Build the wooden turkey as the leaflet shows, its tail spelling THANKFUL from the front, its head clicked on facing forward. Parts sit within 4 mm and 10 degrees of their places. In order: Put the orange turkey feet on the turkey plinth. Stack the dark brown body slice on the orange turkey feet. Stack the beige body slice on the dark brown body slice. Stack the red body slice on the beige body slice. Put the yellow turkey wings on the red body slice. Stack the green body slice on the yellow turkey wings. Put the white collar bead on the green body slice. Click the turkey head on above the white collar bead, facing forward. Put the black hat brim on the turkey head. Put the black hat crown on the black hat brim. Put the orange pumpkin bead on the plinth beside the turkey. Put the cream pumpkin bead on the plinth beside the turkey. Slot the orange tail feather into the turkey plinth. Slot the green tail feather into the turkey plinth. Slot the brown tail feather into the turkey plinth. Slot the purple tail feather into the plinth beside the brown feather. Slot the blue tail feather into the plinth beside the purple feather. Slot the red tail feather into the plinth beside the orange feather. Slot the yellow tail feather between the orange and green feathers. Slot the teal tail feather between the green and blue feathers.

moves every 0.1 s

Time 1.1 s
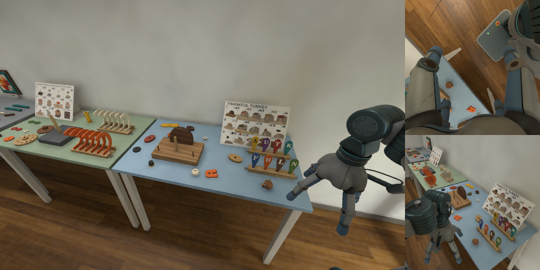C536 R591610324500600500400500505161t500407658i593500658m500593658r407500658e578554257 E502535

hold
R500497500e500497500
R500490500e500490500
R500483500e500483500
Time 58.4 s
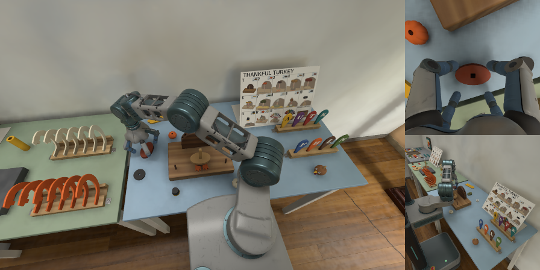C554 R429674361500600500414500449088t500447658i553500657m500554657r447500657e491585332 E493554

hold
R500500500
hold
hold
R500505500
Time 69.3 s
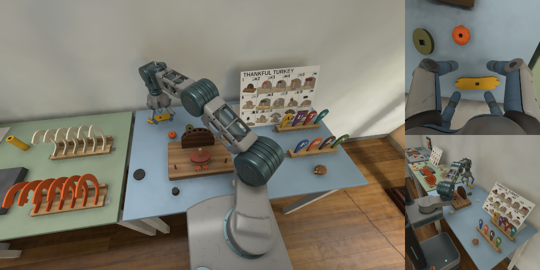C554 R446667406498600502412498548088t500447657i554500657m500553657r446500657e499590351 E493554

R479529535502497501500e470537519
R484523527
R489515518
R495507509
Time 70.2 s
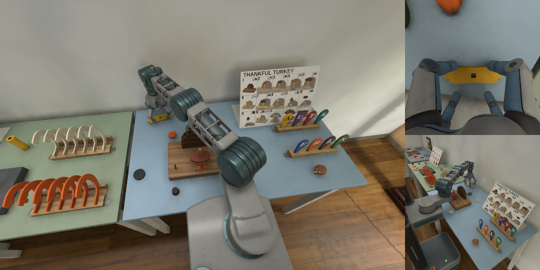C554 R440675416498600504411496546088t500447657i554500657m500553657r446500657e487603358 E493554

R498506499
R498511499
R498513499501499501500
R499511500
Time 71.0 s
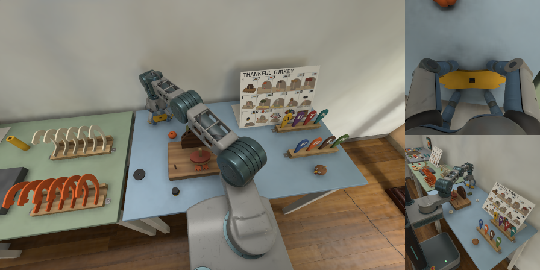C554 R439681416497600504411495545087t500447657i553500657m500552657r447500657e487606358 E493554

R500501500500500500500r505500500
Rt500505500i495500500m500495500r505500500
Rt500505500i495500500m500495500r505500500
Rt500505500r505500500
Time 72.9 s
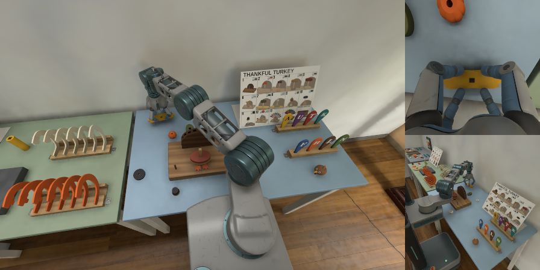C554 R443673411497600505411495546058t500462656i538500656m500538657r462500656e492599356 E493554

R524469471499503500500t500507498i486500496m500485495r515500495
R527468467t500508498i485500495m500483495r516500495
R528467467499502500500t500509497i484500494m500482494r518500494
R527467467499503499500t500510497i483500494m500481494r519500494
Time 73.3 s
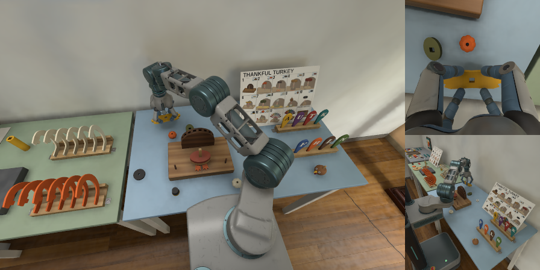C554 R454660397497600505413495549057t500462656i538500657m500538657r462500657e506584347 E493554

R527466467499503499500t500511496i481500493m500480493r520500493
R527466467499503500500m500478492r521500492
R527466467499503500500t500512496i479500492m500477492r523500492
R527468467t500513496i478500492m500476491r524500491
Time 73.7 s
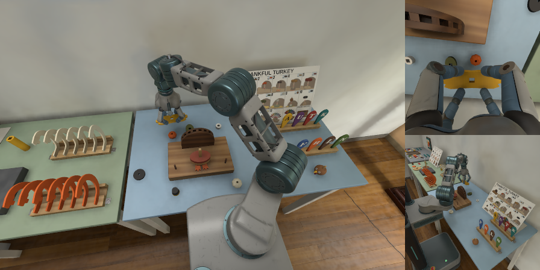C554 R465646383497600506415494553057t500462656i538500657m500538657r462500657e519570335 E493554

R528470466499502499500t500514495i477500491m500475490r525500490e531478473
R530474464499503499500t500515495i475500490m500474489r526500490
R531478462499503499500m500472489r527500489
R531484460499503500500t500516494i473500489m500471488r528500488
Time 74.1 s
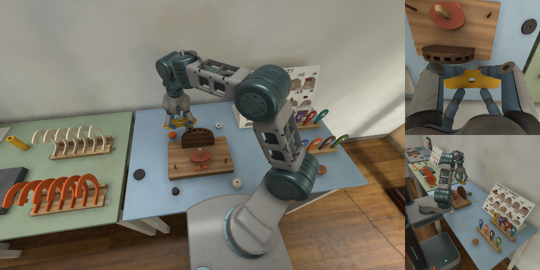C554 R478636367498600506417495556057t500462656i538500657m500538657r462500657e533560321 E493554

R531490459499503500500
R532496458499503499500
R531501459498502499500
R530505460498502499500
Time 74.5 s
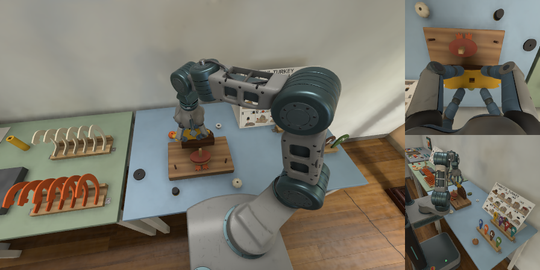C554 R491635350498600505419495559057t500462656i538500657m500538657r462500657e547553307 E493554

R527508464499502500500
R519508472499502500500
R512505482
R505503492
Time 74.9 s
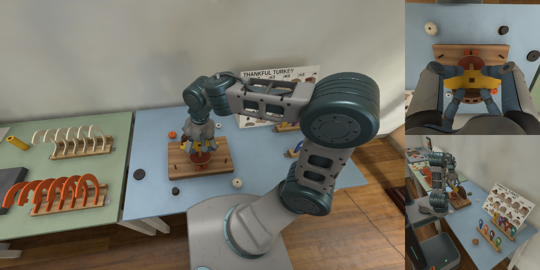C554 R498638339498600505421495561057t500462656i538500657m500538657r462500657e556550298 E493554

R501501498
hold
hold
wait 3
R501501500
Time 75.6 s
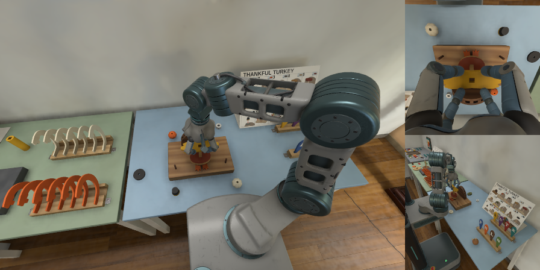C554 R498638339498600504421496561057t500462656i538500657m500538657r462500657e556550298 E493554

R501503499500501500500
R500506499
R500508499
R500511500
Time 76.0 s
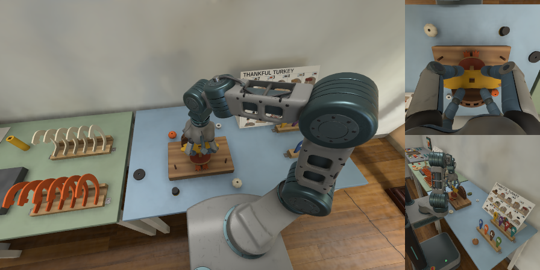C554 R498640338498600504421496561057t500462656i538500657m500538657r462500657e556550298 E493554

R500515500
R500521500
R501526500
R500525500
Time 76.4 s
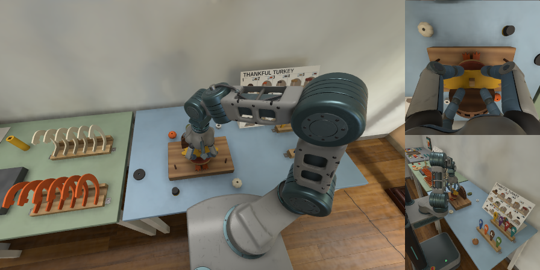C554 R498649338498600504421496561057t500462656i538500657m500538657r462500657e553551300 E493554

R500521500
R500514500
R501507500m500472488
R500502500t500510497i482500493m500480493r520500493
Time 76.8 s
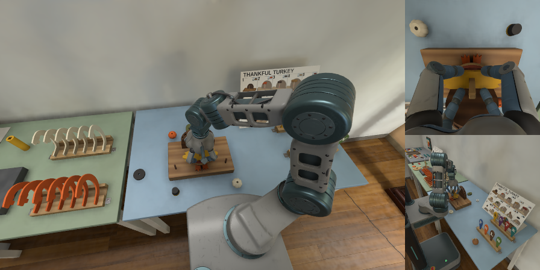C554 R498655338498600504421496561057t500462656i538500657m500538657r462500657e551552301 E493554

R500501501501500500500t500498500i498500499m500497499r503500499
Rt500490502i509500501m500509501r491500501
Rt500489502i512500501m500511501r489500501
Rt500487502i513500502m500511501r488500501
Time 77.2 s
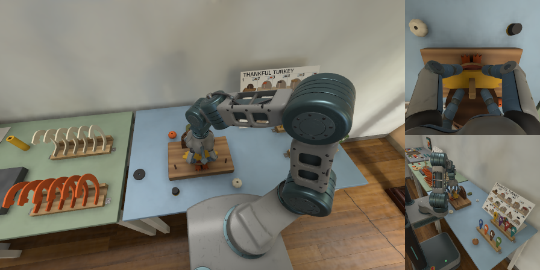C554 R498655339498600505421496561065t500458657i540500656m500541657r459500657e550552301 E493554

Rt500493500i510500501m500505500r494500500
Rt500499500i503500500r498500500
Ri499500500
Rt500503500
Ri498500500
hold
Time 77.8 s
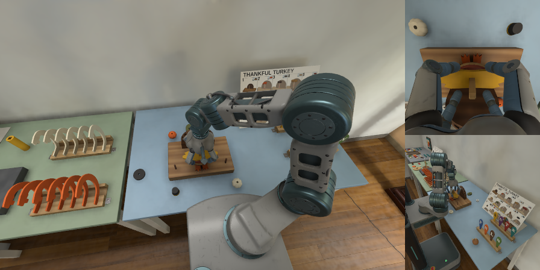C554 R498656339498600505421495561078t500451658i549500658m500549658r451500657e550552301 E493554

hold
R500497499
R500494499
R500486500
R500479501
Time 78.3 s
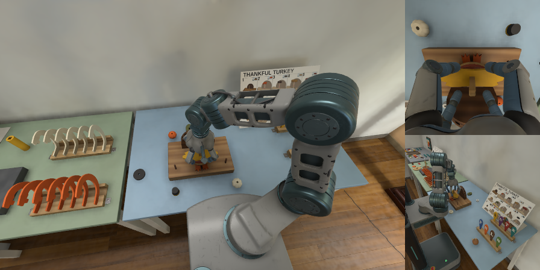C554 R498652338498600505421495561078t500452658i549500658m500549658r451500657e552552300 E493554

R500474500
R500473500
R500478500
R500485500
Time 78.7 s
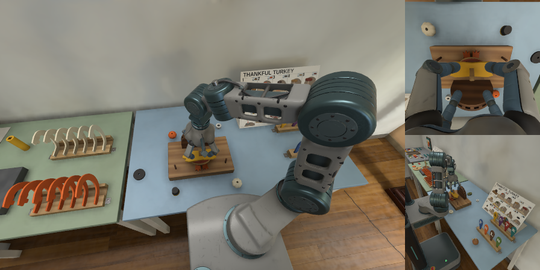C554 R498642338498600505421495561078t500452658i549500658m500549658r451500657e556550298 E493554

R500493500
hold
hold
B499500500
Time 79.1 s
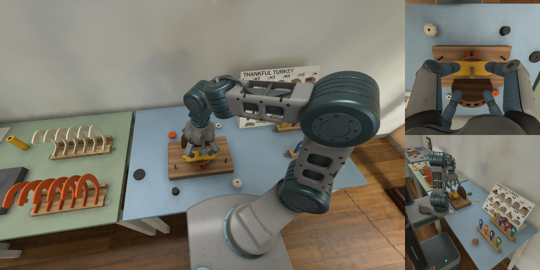C554 R498640338498600505421495561078t500452658i549500658m500549658r451500657e556550298 E493554

B490500500
B476500500
B466500500
B465500500
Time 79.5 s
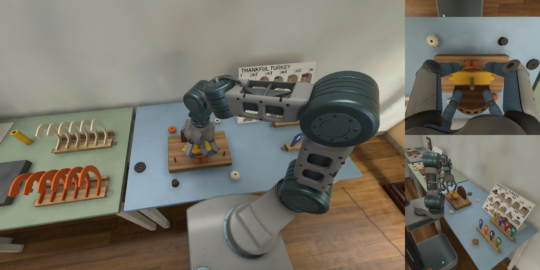C554 R498640339498600505421495561078t500452658i549500658m500549658r451500657e556550301 E493554

B476500500
hold
hold
hold
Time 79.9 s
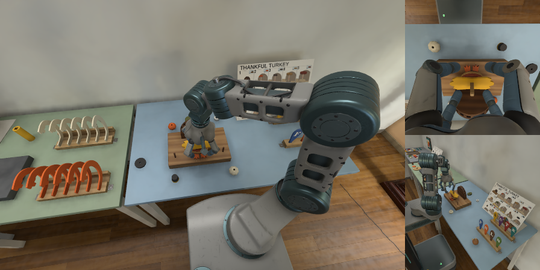C555 R498640338498600505421495561078t500452658i549500658m500549658r451500657e556550298 E493554

hold
hold
hold
R498499506500503500500t500502500i498500500m500498500r502500500
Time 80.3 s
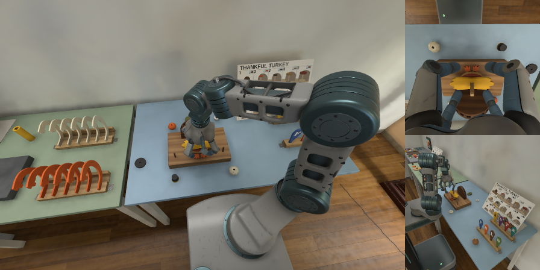C554 R498640339498600505421495562078t500452658i549500658m500549658r451500657e556550298 E493554

R495497512500506500500t500507498i490500498m500490498r510500498
R491495523499510500500t500504500i496500500m500496500r504500500
R487494531499514501500t500507499i489500498m500490498r510500498
R485493537499517501500t500499501i501500501m500502501r499500501
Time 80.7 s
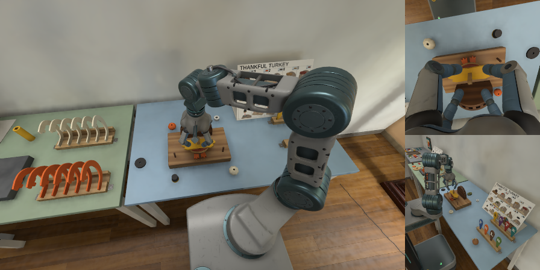C554 R494638349498600504433496574064t500458657i541500657m500541656r459500656e551551304 E493554

R484494539499518500500
R483495539500519500500
R482496539500519501500
R482497539500519501500
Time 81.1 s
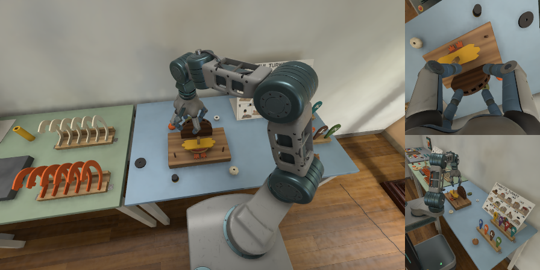C554 R488636364499600503454497588070t500456658i544500658m500544658r456500658e542555316 E493554

R482499540500519501500
R482503540500518500500
R483506539500518500500e476520529
R485511538500519501500
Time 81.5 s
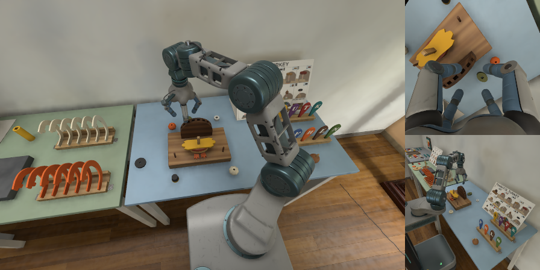C554 R480637383499600502483498599070t500456658i544500658m500544658r456500658e531562329 E493554

R488516536500519501500
R492523533500518500500
R495529530500518500500
R500533526501519501500
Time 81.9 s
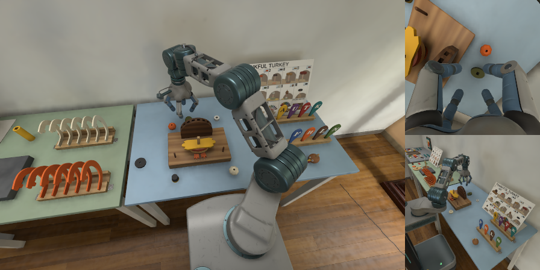C554 R477647397500600501511500599070t500456658i544500658m500544658r456500658e524571341 E493554

R504536522501519501500
R507538518500518500500
R508539516500518500500e499520513
R509538515500518500500e500522513
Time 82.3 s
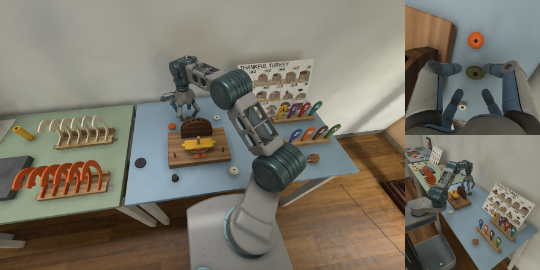C554 R480664405500600500538500592070t500456658i544500658m500544658r456500658e522579348 E493554

R509534513500516500500
R506526510500512500500
R504517507501508500500
hold
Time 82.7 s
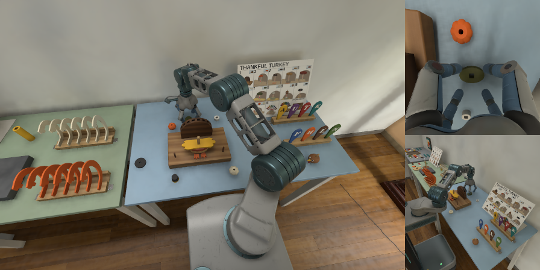C554 R482673409501600500553500585070t500456658i544500658m500544658r456500658e521586353 E493554

R501502501
hold
hold
hold
R499503499500501501500
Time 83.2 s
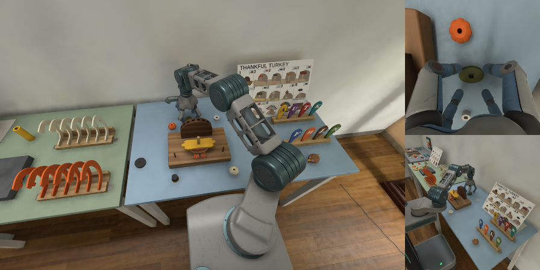C554 R482674409500600500553500585070t500456658i544500658m500544658r456500658e521586353 E493554

R499508498500502501500
R499514498
R499517498500501500500
R500513499
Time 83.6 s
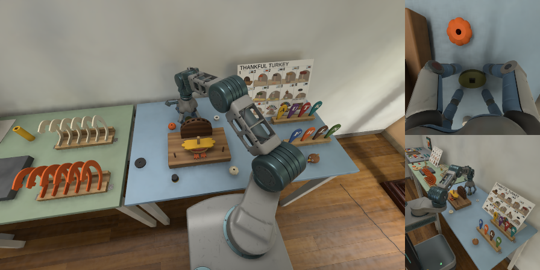C554 R482679408500600500554500584070t500456658i544500658m500544658r456500658e521588353 E493554

R500507500
R500503500
hold
hold
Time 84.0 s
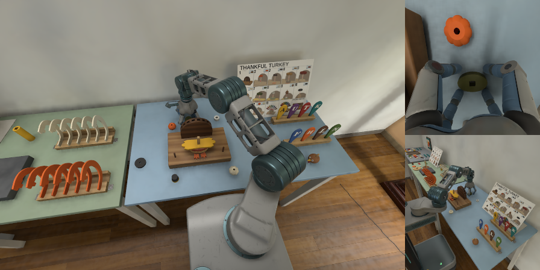C554 R482681408500600500555500584070t500456658i544500658m500544658r456500658e520589354 E493554

Rt500506500i494500500m500495500r505500500
hold
Rt500506500i494500500m500495500r505500500
Rt500506500i494500500m500495500r505500500
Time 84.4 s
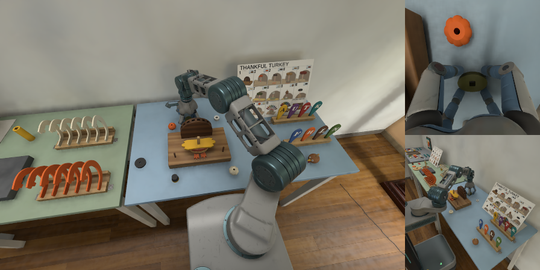C554 R482681408500600500554500584059t500462658i538500658m500540658r461500658e520589354 E493554

Rt500506500i494500500m500495500r505500500
Rt500506500i494500500m500495500r505500500
Rt500506500i494500500m500495500r505500500
Rt500503499i496500499m500497499r503500499
Rt500506497i490500496m500491497r509500497
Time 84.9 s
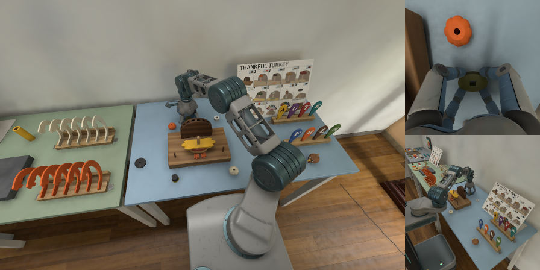C554 R482681408500600500554500584050t500467658i534500658m500536658r464500658e521588354 E493554

Rt500509495i485500493m500485494r515500494
Rt500510496i483500493m500483494r517500494
Ri484500494m500484494r516500494
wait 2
R500496500
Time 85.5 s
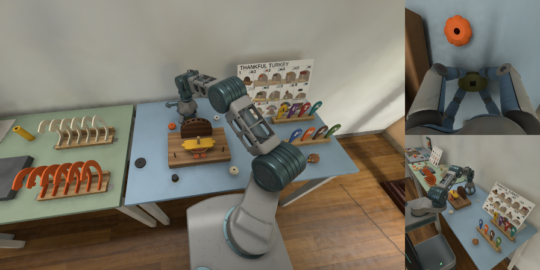C554 R482681408500600500554500584048t500468657i533500657m500535657r465500657e521589353 E493554

R500491499500499500500
R499483497500496500500
R498475495499492500500
R497469493499487500500
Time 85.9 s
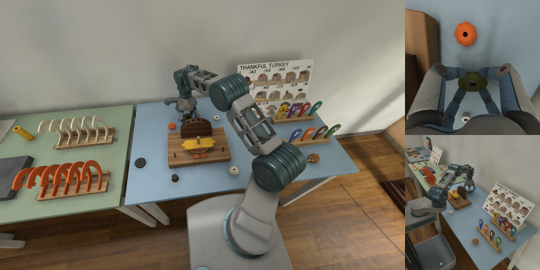C554 R481672407499600500547500588048t500468657i533500657m500535657r465500657e521585352 E493554

R496466491500483500500
R496465490500482500500e504485489
R496464489500482500500e503489491
R497465489500482499500e502487489
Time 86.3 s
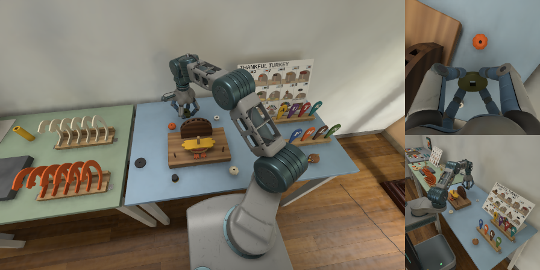C554 R479657402499600500522500598048t500468657i533500657m500535657r465500657e523578347 E493554

R498466487499481499500
R498467484499481500500
R500469482500482500500
R503471479500482500500
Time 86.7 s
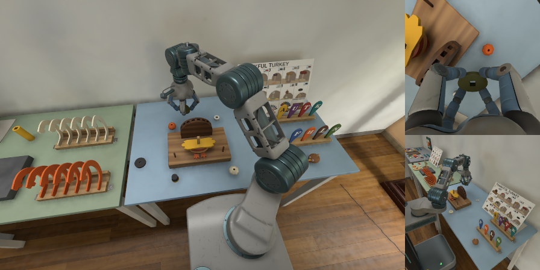C554 R479643395499600500494500600048t500468657i533500657m500535657r465500657e525571341 E493554

R505474475499482499500
R509480472499482500500
R512485470499482500500
R514490468499482500500
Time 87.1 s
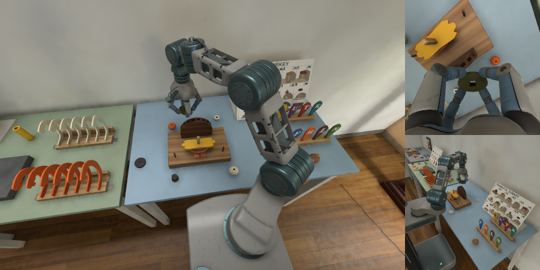C554 R483635383499600500468500595048t500468657i533500657m500535657r465500657e531564332 E493554

R515494467499482500500
R516498467500482500500
R516500467500481500500
R516503467499481499500
